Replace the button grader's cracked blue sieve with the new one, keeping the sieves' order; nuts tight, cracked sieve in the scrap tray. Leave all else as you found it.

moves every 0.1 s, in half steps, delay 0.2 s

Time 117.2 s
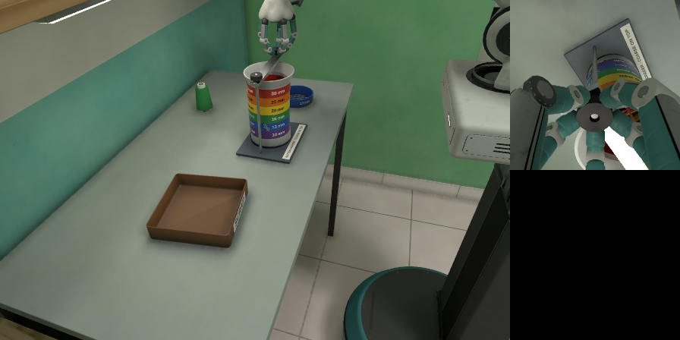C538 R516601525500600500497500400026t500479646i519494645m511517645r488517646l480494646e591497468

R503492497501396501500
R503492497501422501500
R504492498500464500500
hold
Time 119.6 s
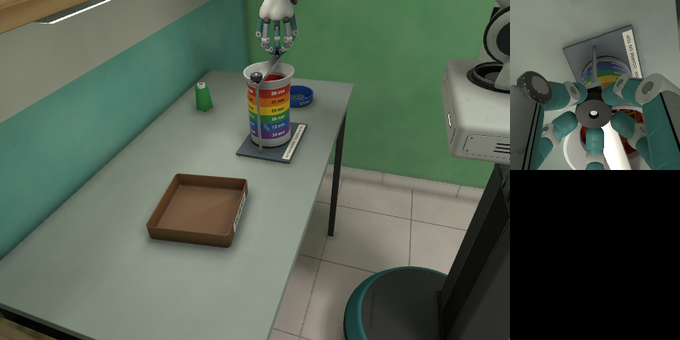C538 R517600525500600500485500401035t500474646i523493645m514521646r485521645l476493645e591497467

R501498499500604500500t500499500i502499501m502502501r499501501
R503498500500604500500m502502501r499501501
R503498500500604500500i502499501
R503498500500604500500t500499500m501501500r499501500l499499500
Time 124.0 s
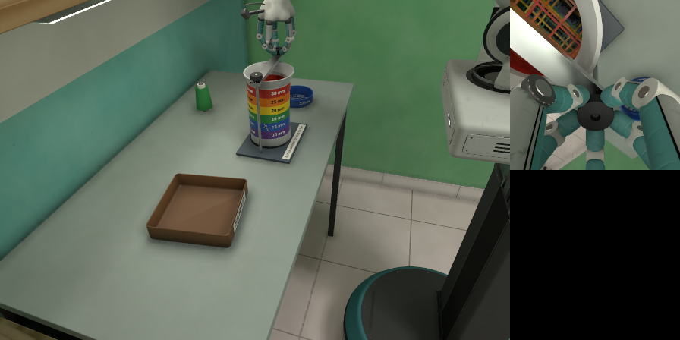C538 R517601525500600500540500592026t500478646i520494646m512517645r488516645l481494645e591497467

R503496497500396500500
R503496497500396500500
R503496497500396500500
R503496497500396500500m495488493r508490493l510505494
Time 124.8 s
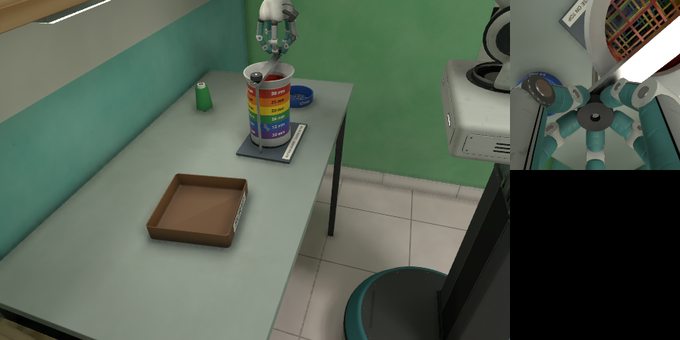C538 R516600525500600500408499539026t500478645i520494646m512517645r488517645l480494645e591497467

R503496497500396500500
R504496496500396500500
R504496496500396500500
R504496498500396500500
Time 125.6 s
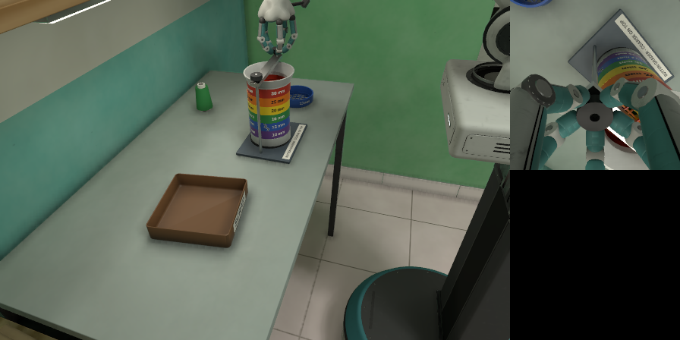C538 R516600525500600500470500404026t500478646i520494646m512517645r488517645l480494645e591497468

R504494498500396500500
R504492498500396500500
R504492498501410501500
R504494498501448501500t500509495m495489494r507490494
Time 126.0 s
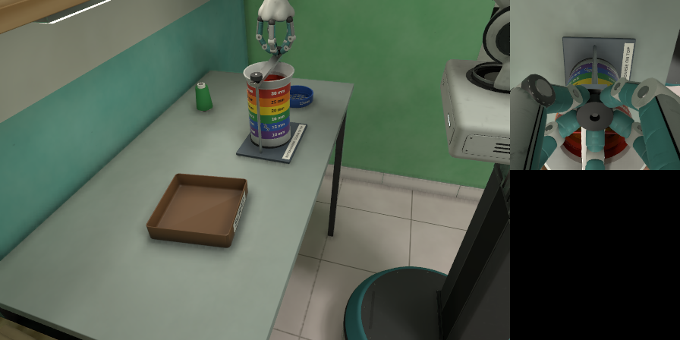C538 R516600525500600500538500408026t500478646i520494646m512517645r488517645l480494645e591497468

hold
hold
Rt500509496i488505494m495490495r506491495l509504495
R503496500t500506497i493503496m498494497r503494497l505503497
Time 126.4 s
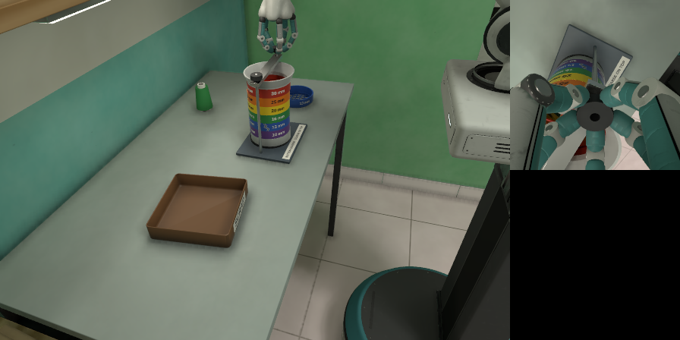C538 R517600525500600500566500425026t500478645i520494646m512517645r489517645l481494645e591496467

R503488500t500506498i493503497l505503498
R503482500
R503482497t500505498r503494497l504502498
R501486499m498494497r503495497
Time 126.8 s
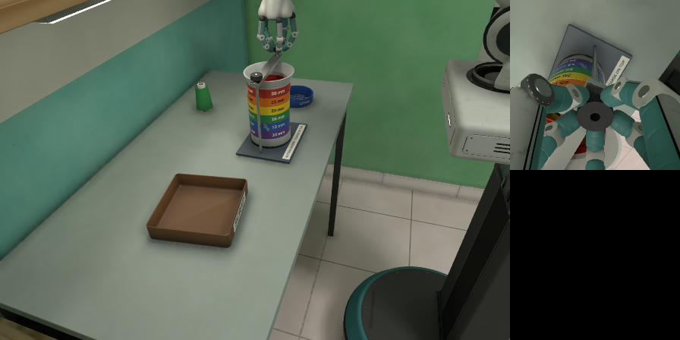C538 R517598525500600500566500425027t500478646i521494646m512517645r488517645l480494645e591496467

R503488500
R509492502
R523496508500506500500
R539500514500516500500
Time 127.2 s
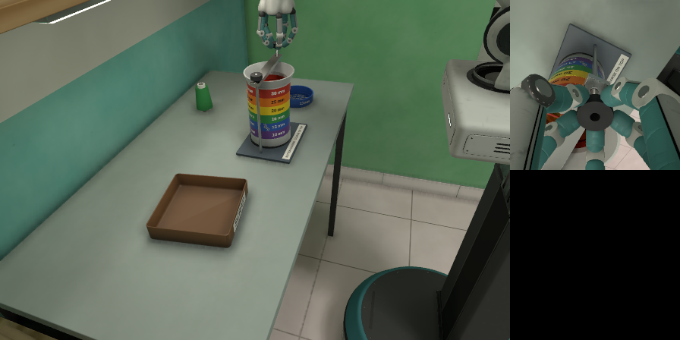C538 R517596525500600500566500425027t500478646i521494646m512517645r488517645l480494645e592495467

R559504522500524500500
R569514525500528500500
R560530523500528500500
R548546519500526500500
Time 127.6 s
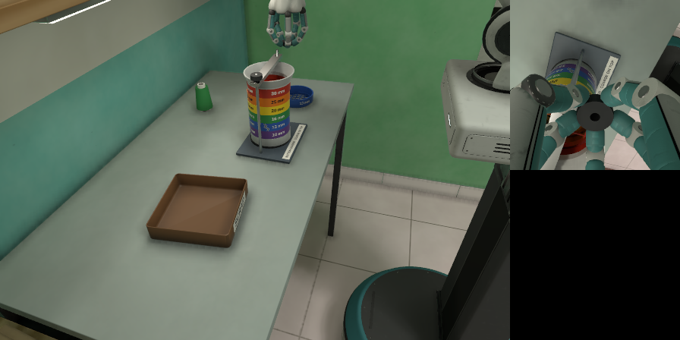C538 R526597529500600500555500417027t500478646i521494646m512517645r488517645l480494645e596493467

R543568515499530499500
R546582515500536500500
R547588516500538500500
R547590516500536500500t500507496l505502497
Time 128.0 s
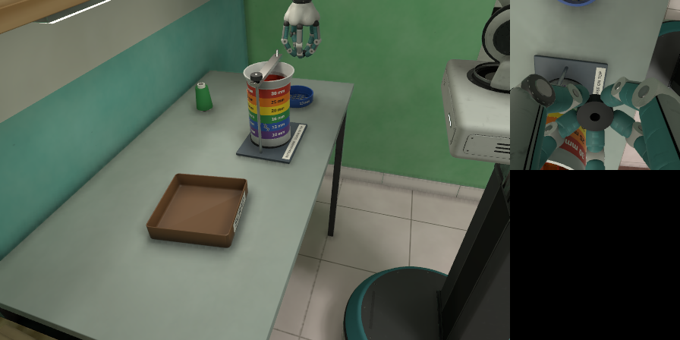C538 R538612533500600500532500405027t500478646i521494646m512517645r488517645l480494645e598494471

R547590516500536500500t500506497i493503497m498494498r503495498l504502498
R547590516503538500500t500506497i492504496m497493497r503494497l505502498
R546590518503538500500t500507496i491504495m496492496r504493496l506503497
R546590515500536500500i490504495m496491496r505492496l507503497
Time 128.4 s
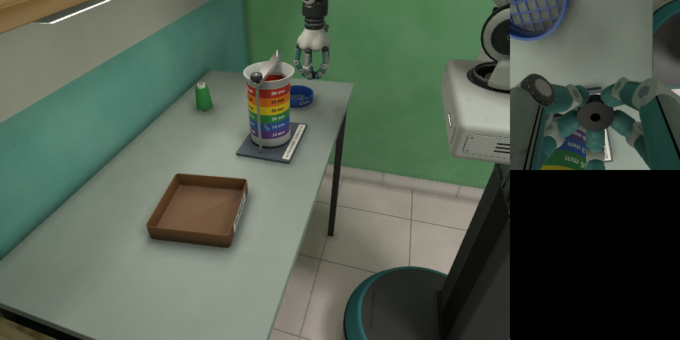C538 R547629536500600499507499400027t500478645i521494646m513518645r488517645l480494645e597498477

R547590516500536500500t500508497
R545588516501536501500
R539584514501532501500m496491495
R532574510500526500500l507503496
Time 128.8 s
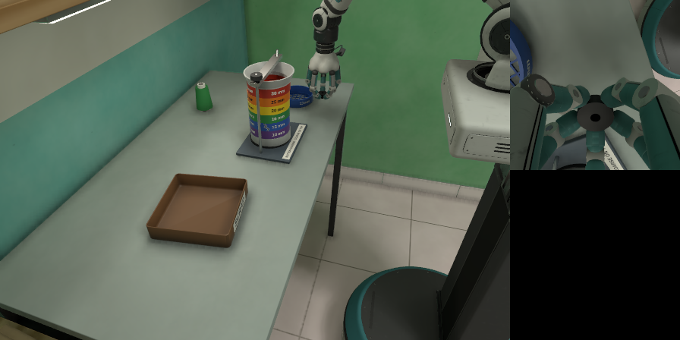C538 R558652541500600500476500403027t500478646i520495646m512518646r488517645l480494645e595510489

R519554503501514499500
R508532500t500507496m496492496l506503497
R501514499t500505497i493503496m498494497r503495497l503502498
R501504499
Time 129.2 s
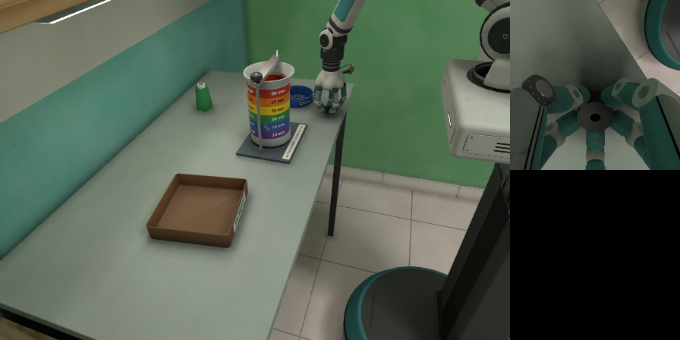C538 R562665542500600500464500407026t500478646i520495646m512518645r488517645l480494645e594517495

Rm498493497r503494497l504502498
hold
Rt500506498i492503497m497492497r504493497l506502498
Rt500507497i491503496m496491496r505492496l507503497
Rt500505498i494502497m497494497r503495497l504502498
Rt500501499i498501499m499499499r501499499l501500499
Rt500499500i501500500m500501500r500501500l499500500
Rm501501500r499501500l499500500
Rt500499500i501500500l499500500
Rt500499500m501501500r499501500l499500500
Rt500496500i504499500m503503500r497503500l496499500
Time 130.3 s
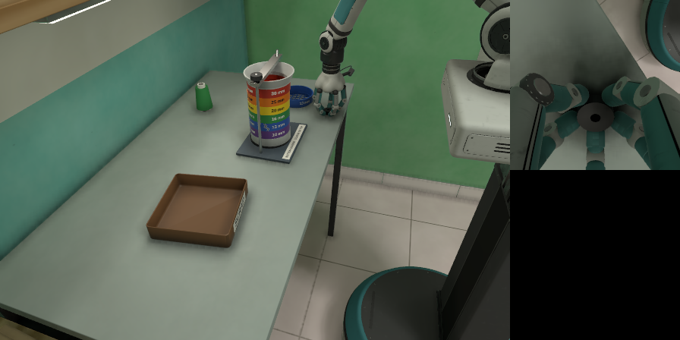C538 R562666542500600500464500407030t500476646i522494646m513519645r487519645l479494645e593518495

Rt500496500
Ri504498500m503503500r497503500l496498500
Rt500497501i504498501m502502501r498503501l496498501
Rm502502501
Rr499502501
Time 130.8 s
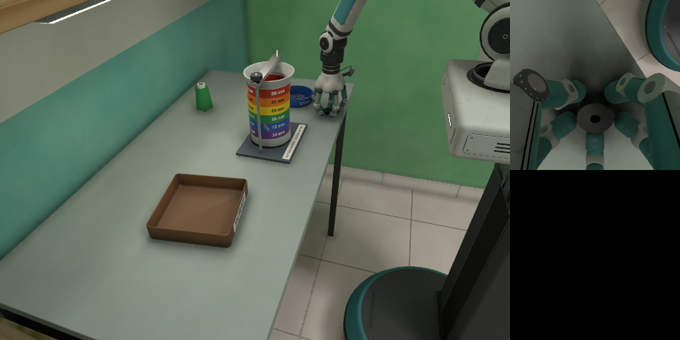C538 R562666542500600500464500407039t500472646i526493646m516522646r484522645l475492645e593518495

Rt500499500i501499500
Rt500499500r499501500l499499500
hold
R501494499500502500500
R501480499
R500460497500502500500
R494440489500508500500
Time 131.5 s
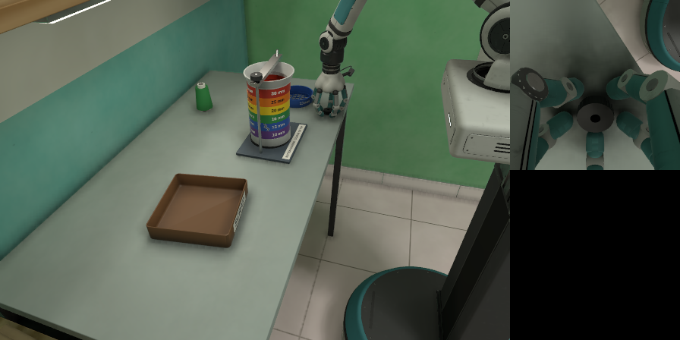C538 R562665542500600500464500407043t500470646i528491647m517524646r482524646l472491646e593518495

R485426481500516500500
R473418470500526500500
R464416462499534501500
R461414459499536501500
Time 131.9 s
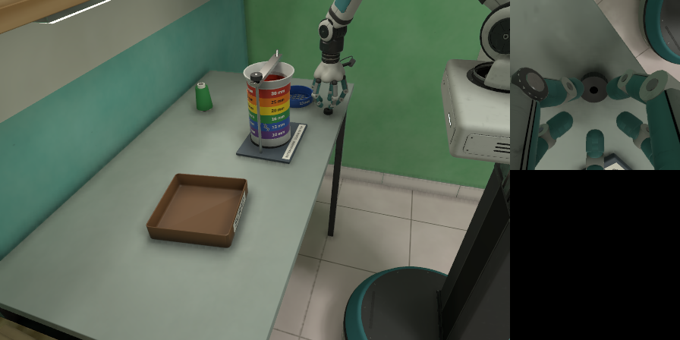C538 R560652540500600500456500410043t500470646i528491647m517524646r482524646l472491646e596507487

R463414461500536500500
R463414461500536500500
R464414459499536499500
R463414461497536500500
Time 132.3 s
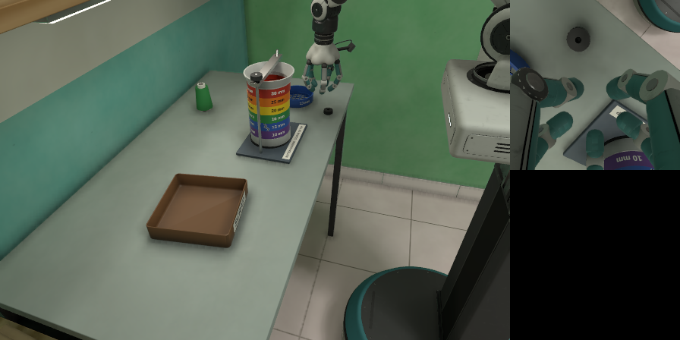C538 R552635532500600501436500423043t500470646i528491647m517524646r482524646l472491646e597499478

R463416461499536501500
R461418459500536500500
R460422458500536500500
R454432452499536501500
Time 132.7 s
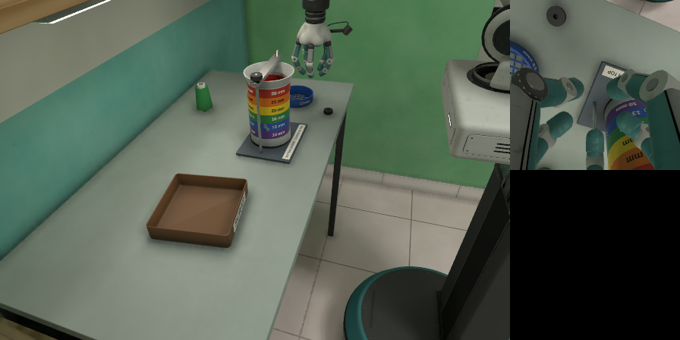C538 R543617524500600500417500444043t500470646i528491647m517524646r482524646l472491646e601491467

R448446447497536500500
R439462439499536499500
R435474432500538500500
R433478431499538501500
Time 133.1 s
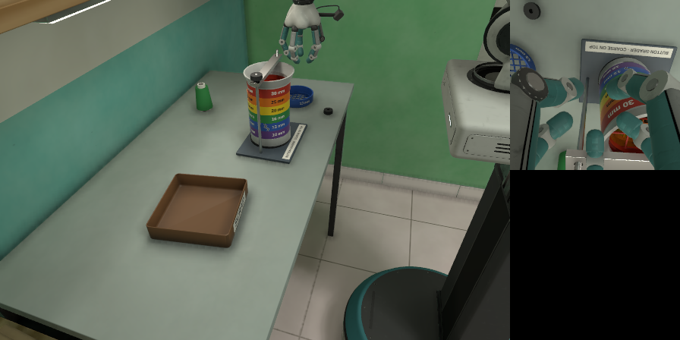C538 R531601512500600500404500472043t500470646i528491647m517524646r482524646l472490646e601487458

R433480431499536501500
R433484431500536500500
R435488432500536500500
R436494436499534501500
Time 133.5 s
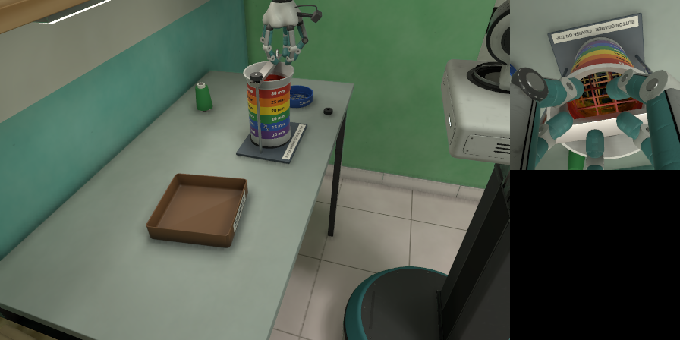C538 R517597499500600500400500496043t500470646i528491647m517524646r482524646l472490646e597488454

R444498443499530501500
R460498458499522501500
R478498474499514501500
R493498490
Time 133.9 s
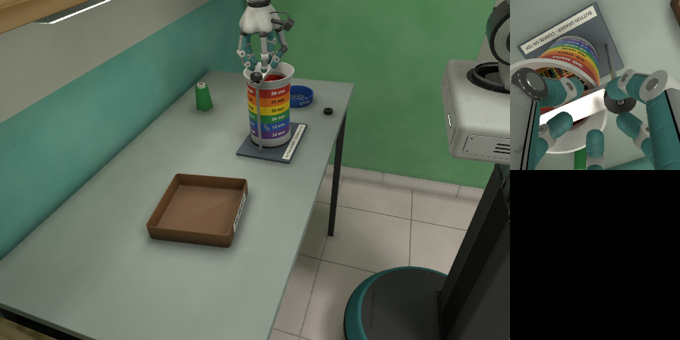C538 R502596483501600500403501524044t500470646i528491647m517524646r482524646l472490646e588492450

R500498500
hold
hold
hold
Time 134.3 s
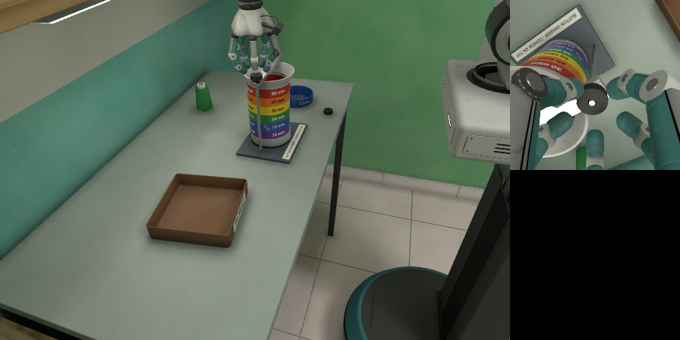C538 R499596481500600500404500528044t500470646i528491647m517524646r482524646l472490646e588492450

hold
hold
R504498504
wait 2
R503498500
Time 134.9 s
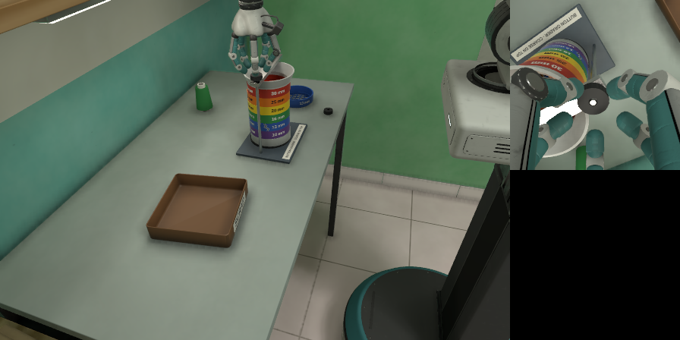C538 R500596481500600500404500528044t500470646i528491647m517524646r482524646l472490646e588492450

Ri499500500
R504506501t500501500i498500500m499498500r501499500l501501500
R504516501t500505499i493502498m496494498r504495498l506502498
R504524501t500501500i499500500m500499500r501499500l501500500
R503524503501502501500m501501501
R503516503501530501500i503499501m502503501
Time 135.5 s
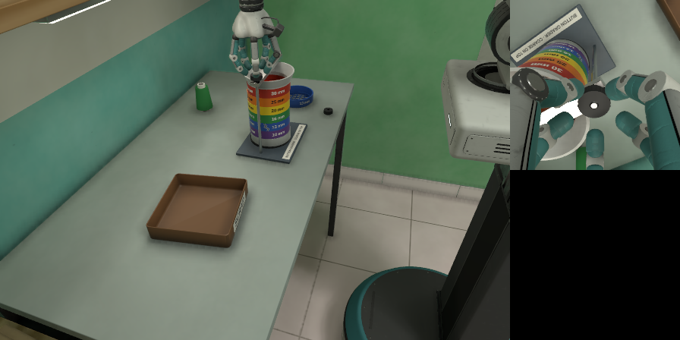C538 R500598481500600500404500528037t500473646i525492646m515521646r484522645l474492645e587493450

R504504501500570500500r499501501l499500501
R504498501500594500500
R504498501499600501500
R503498500499600501500
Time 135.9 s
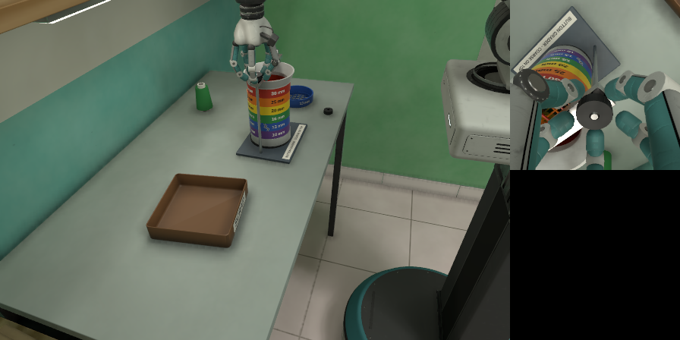C538 R500601481500600500419500559041t500471646i527491647m517523647r483523646l473491646e586493450

R501498501500600500500
R501498501500600500500
R504498501500600500500
R504498501500600500500
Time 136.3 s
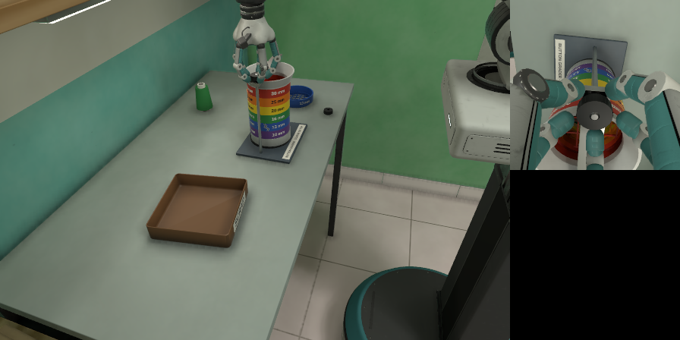C538 R500601481500600500482500598042t500471646i527491647m517523647r483523647l473491647e586493451

R504498501500598500500
R501498501500598500500
R501498501501600501500
R503498500501600501500
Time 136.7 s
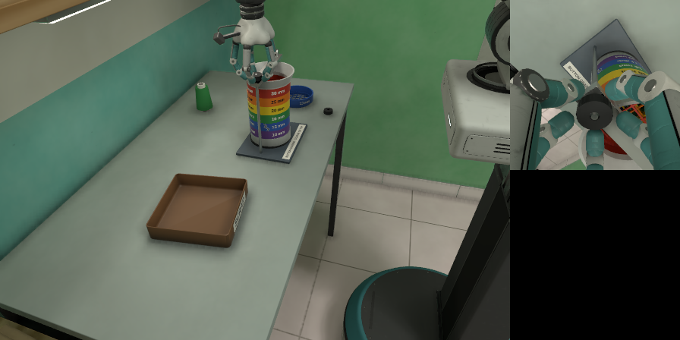C538 R500601481500600500553500585042t500471646i527491647m517523647r483523647l473491647e586493451

R504498501499600501500
R504498501499600501500
R504498501500598500500
R503498500500570500500
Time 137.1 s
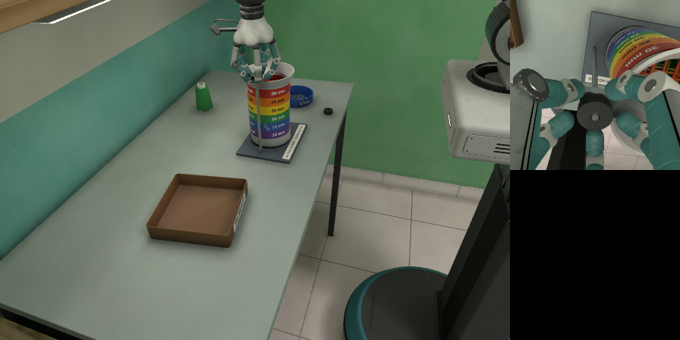C538 R500601481500600500594500534042t500471646i527491647m517523647r483523647l473491647e586493450

R501498501500530500500
hold
hold
R504500498i499500500r501499500l501500500
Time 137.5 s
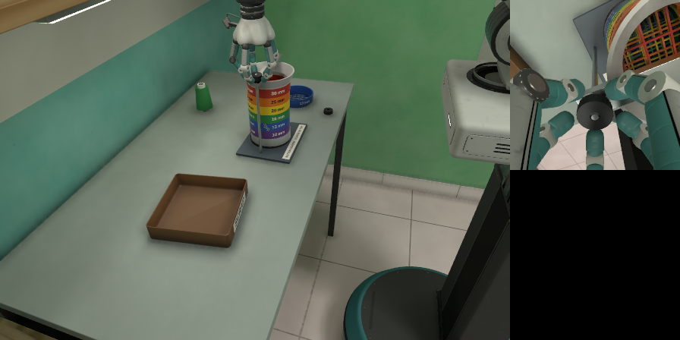C538 R500601481500600500599500483042t500471646i527491647m517523647r483523647l473491647e586493451

R504500498500498500500t500504500i496501500m497497500r503496500l504501500
Rt500505500i495502500m497496500r503496500l505502500
R504498501500496500500t500505500i495502500m497496500r503495500l505502500
R504498501500494500500t500505500i495502500m497496500r503495500l505502500
